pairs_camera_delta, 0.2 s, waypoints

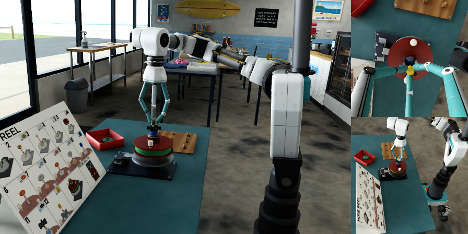R -80 15 1106, -5 95 29, 88 18 -43, 12, tips 0 -10 198, 12 7 198, -11 6 198. Base. Camera 540, 5 -95 -29

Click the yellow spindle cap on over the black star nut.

position x=+0 y=+7 z=+3 rotation rx=+0.0 ry=+0.0 rz=-0.1 grip=+8 thumb thumb_x=+0 thumb_y=+20 thumb_z=-8 index index_x=-29 index_y=-16 index_z=-14 middle middle_x=+28 middle_y=-16 middle_z=-14 | base forward=+0 left=+0 turn_left=+0.0
